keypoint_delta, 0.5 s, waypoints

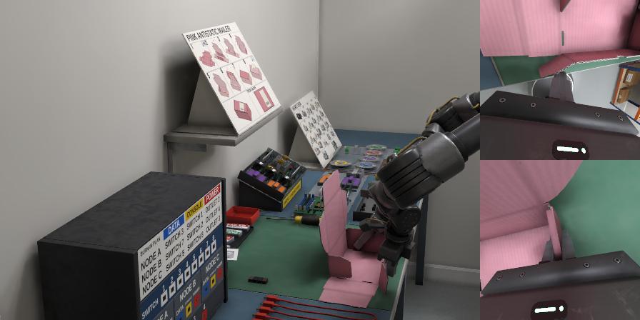R 347 789 1898, -53 82 22, 38 0 93, 9. L 384 756 1631, -1 93 36, 57 -29 77, 0. Base. Camera 814, 0 27 96, 100 1 0

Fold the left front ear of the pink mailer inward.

R500506498497497508494497499 L438501514501500500501500500 B500500500
